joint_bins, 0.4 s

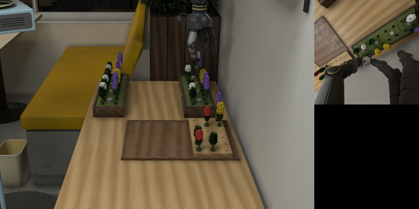R joints 21 56 2 79 -3 46 -43, 808 -260 261, -1 0 -100, 90 43 -1, 23, tips 0 -24 175, 30 94 177, 0 22 177, -30 96 176. Torso joints 748. Base. Camera -223 -1707 780, 46 80 -39, 87 -50 0

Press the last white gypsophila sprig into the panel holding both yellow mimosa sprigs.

104 141 119 122 139 122 177 15 128 128 128 128 128 128 128 128 128 128 128 128 128 128 128 128
